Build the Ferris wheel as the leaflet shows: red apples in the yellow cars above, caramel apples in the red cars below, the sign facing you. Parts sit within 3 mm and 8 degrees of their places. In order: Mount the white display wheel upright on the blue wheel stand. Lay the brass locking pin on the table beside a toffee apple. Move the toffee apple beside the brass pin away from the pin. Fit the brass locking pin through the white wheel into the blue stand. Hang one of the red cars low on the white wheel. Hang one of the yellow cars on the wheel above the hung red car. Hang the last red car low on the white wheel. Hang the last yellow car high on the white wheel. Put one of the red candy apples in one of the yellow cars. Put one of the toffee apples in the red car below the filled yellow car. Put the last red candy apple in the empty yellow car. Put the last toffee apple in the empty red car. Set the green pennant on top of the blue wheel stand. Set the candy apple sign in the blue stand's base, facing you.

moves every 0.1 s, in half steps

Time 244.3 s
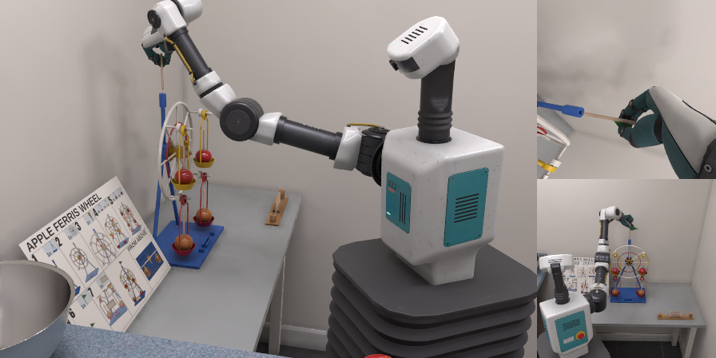C520 R429544613511571570401499516000t515540624i523554625m506554625r489543556l478542551e489569554

R504502499501498504500
R504504499
R504504499500500502500
R505504497
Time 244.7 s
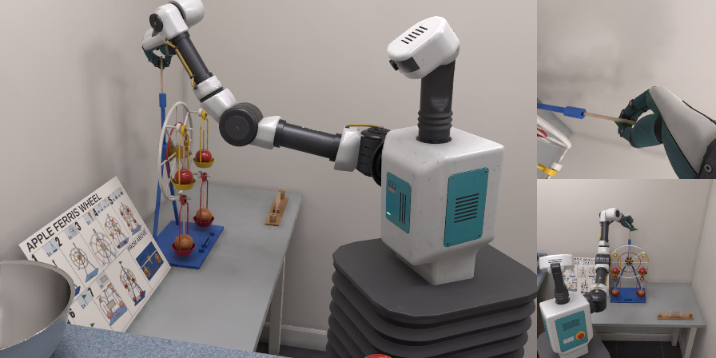C520 R429546613509571570401497516000t515540624i523554625m506554625r489543556l478542551e489573555

hold
R504496499
hold
hold
hold
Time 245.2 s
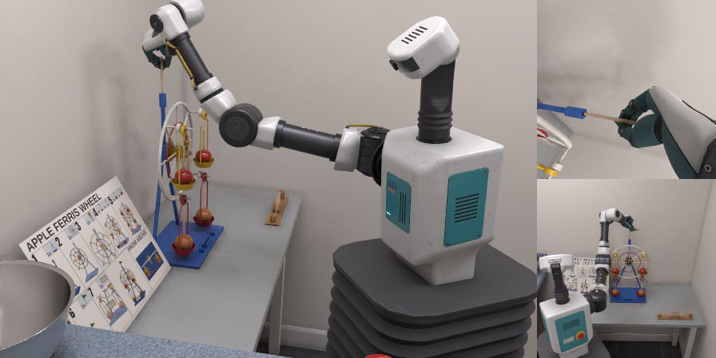C520 R429546613509571570401497516000t515540624i523554625m506554625r489543556l478542551e489573555

R504496499500498500500
hold
R506498499500498500500
hold
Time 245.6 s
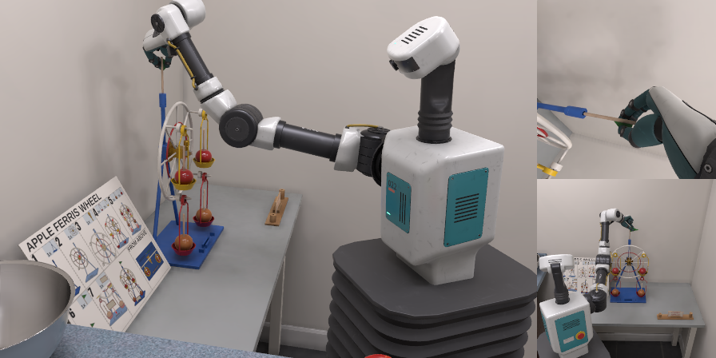C520 R430546613508571570401497514000t515540624i523554625m506554625r489543556l478542551e489574555

R504500499
R503500496
R503500496
R502500498
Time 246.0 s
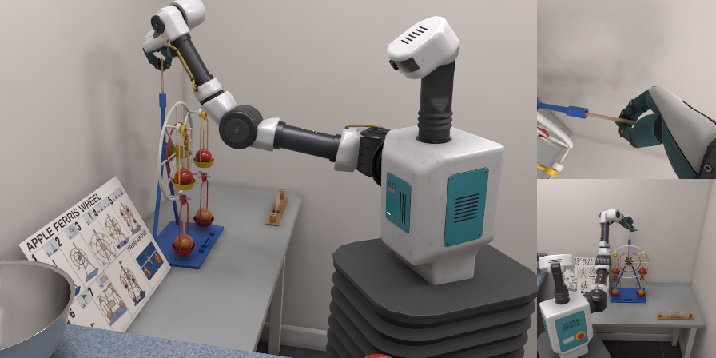C520 R430547613508571570401498514000t515540624i523554625m506554625r489543556l478542551e489575556

R504500499
R504500499
R504502499
R502506498
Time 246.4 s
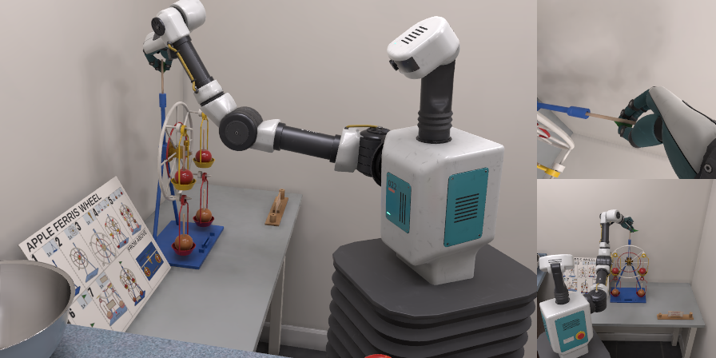C520 R430548613508571570401497514000t515540624i523554625m506554625r489543556l478542551e489576556

R502508498
R504508499
R504508499
R505508497
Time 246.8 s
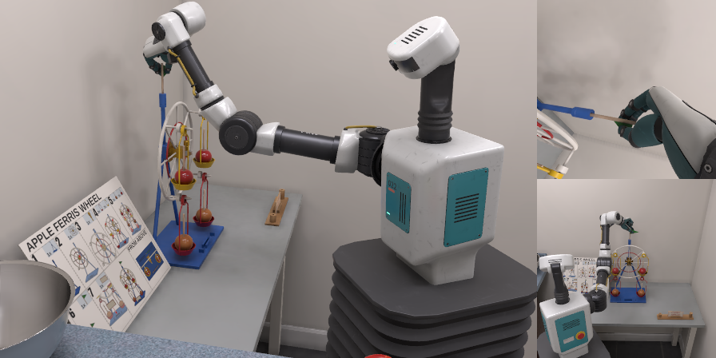C520 R430551613508571570401497514000t515540624i523554625m506554625r489543556l478542551e489579557

R503508496
R504506499
R504504499
R504504499
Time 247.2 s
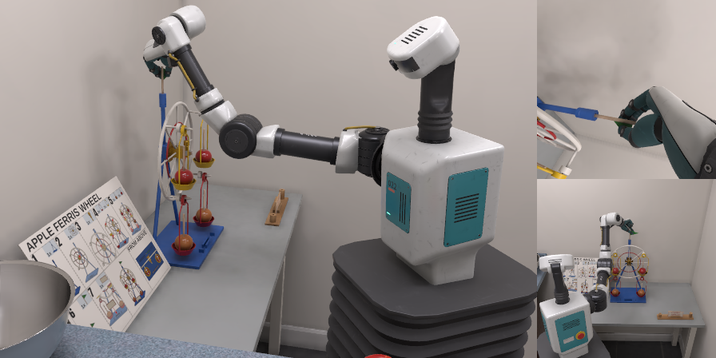C520 R430553613508571570401497514000t515540624i523554625m506554625r489543556l478542551e489581558

hold
R504500499
hold
hold
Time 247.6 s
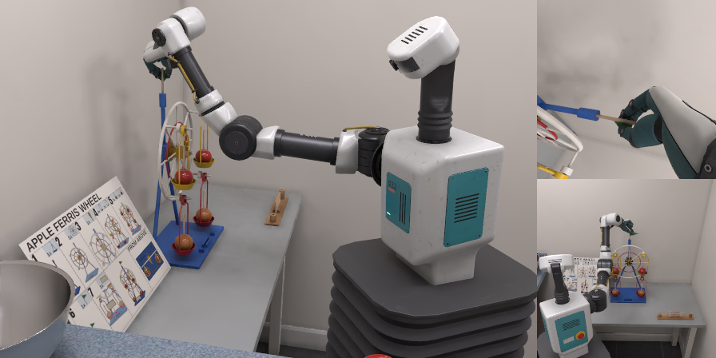C520 R430554613508571570401497514000t515540624i523554625m506554625r489543556l478542551e489582558

hold
R502496498t500507498i499496499m500497499
Rt499500500i500499500m500499500
Rt500498500i500502500m500502500
Rt500496500i500504500m500504500
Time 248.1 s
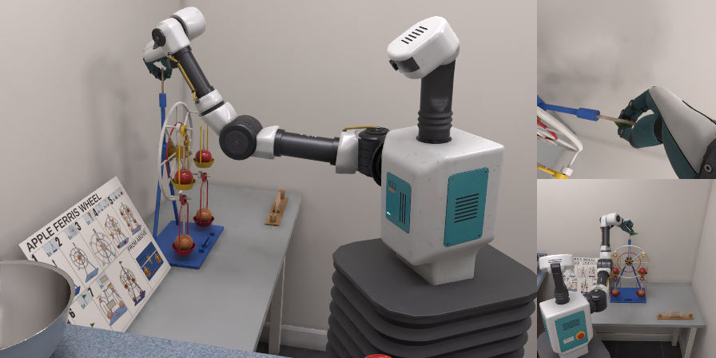C520 R430554613508571570401497514001t514538624i523554625m506554625r489543556l478542551e489582558

Rt501490500i501512501m500511500r500499502l500499501
Rt501490500i500510500m500510500r501497503l501497503
Rm500507500r500498506l501498505
Rt500497500r500499504l501499503
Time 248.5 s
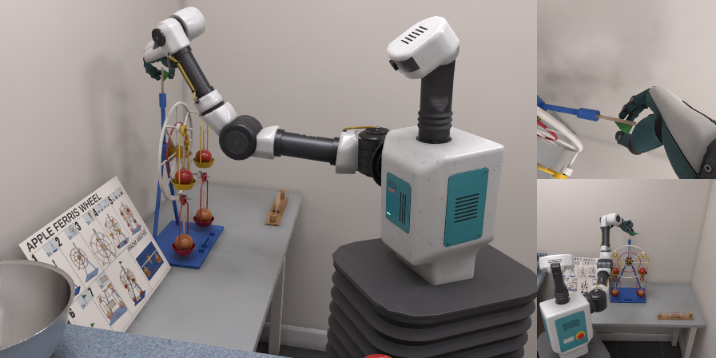C520 R430554613508571570401498514021t515529624i523565625m506565625r490540559l478539554e489582558

Rl500500502
Rr500500502l500500502
hold
Rr500500502
Rr500500502l501500502
Rr500500502
Rr500500502
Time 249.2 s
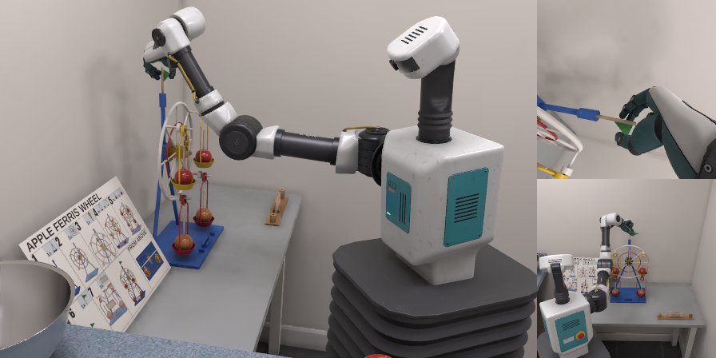C520 R430554613508571570401497514023t515528624i523566625m506565625r490540565l479539559e489582558

R504488491r500500502l500500501
R501472476
R499460463
R498456457
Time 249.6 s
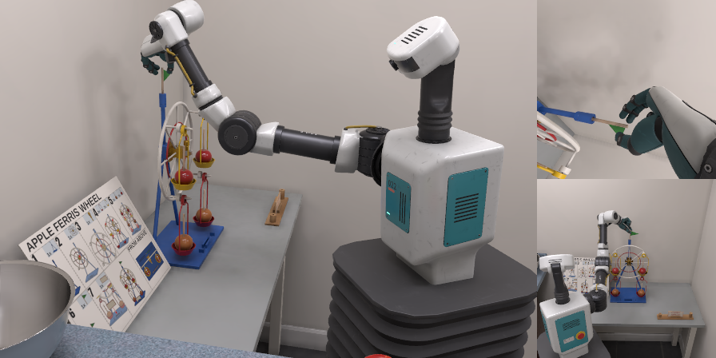C520 R429549608508571570401497514023t515528624i523566625m506565625r490540566l478539559e488578554

R494450458500498502500
R483440464495492505500
R470440476492488509500
R465456491492484511500
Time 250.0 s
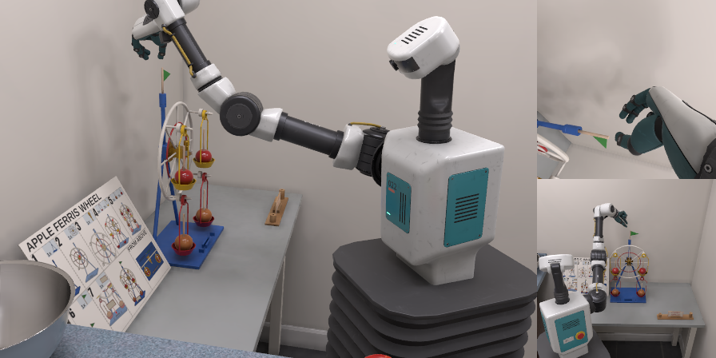C520 R423538601501574568401494509023t515528624i523566625m506565625r490540566l478539559e489565548

R472478498494486509500
R487490502
hold
hold
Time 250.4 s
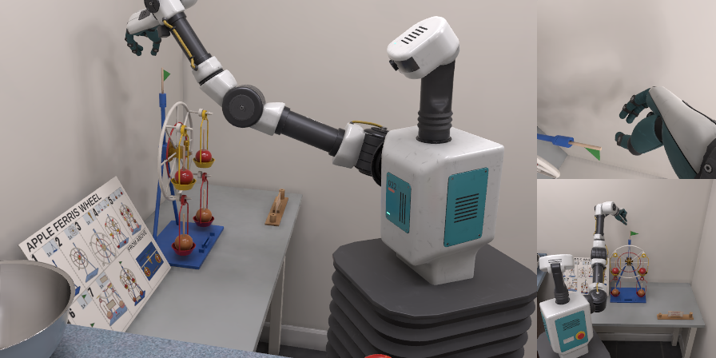C520 R420536602496575566400491504023t515528624i523566625m506565625r490540566l478539559e491560548

hold
hold
hold
B499500492
B496500479
